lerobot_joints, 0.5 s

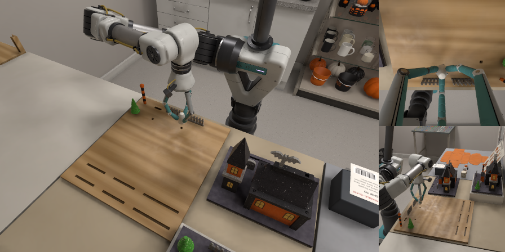R joints 133 58 -93 132 -65 95 16, 358 -164 74, 0 0 -100, -50 -86 0, 20, tips 0 -16 199, 14 9 199, -14 8 199. Torso joints 168. Base. Camera 857 118 651, -61 -30 -74, -46 89 1
{"j1.pos": 132.7, "j2.pos": 57.6, "j3.pos": -92.9, "j4.pos": 132.4, "j5.pos": -65.2, "j6.pos": 95.3, "j7.pos": 15.7, "grip.pos": 11, "thumb_x.pos": 0.0, "thumb_y.pos": -15.7, "thumb_z.pos": 199.1, "index_x.pos": 14.3, "index_y.pos": 8.6, "index_z.pos": 199.0, "middle_x.pos": -14.1, "middle_y.pos": 8.1, "middle_z.pos": 199.2, "t1.pos": 168.4, "forward.pos": 0.0, "left.pos": 0.0, "turn_left.pos": 0.0}

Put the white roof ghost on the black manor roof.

{"j1.pos": 138.0, "j2.pos": 39.6, "j3.pos": -90.4, "j4.pos": 117.7, "j5.pos": -57.7, "j6.pos": 96.5, "j7.pos": 19.3, "grip.pos": 3, "thumb_x.pos": 0.0, "thumb_y.pos": -4.9, "thumb_z.pos": 195.7, "index_x.pos": 1.9, "index_y.pos": 0.7, "index_z.pos": 194.1, "middle_x.pos": 0.0, "middle_y.pos": -0.4, "middle_z.pos": 193.8, "t1.pos": 168.1, "forward.pos": 0.0, "left.pos": 0.0, "turn_left.pos": 0.0}
